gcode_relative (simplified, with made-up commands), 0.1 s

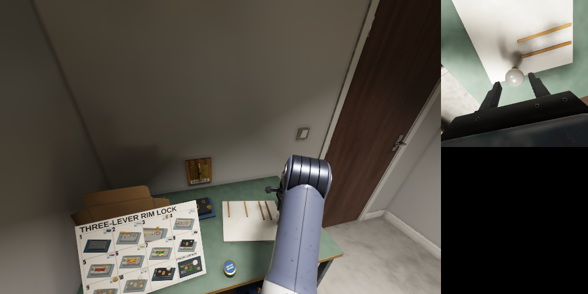R 473 -345 93, -1 0 -100, 96 -29 -1, 60. Base. Camera 28 124 776, 84 -27 -47, -31 -95 0

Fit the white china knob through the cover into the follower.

G91 G1 X0.2 Y0.2 Z-6.8
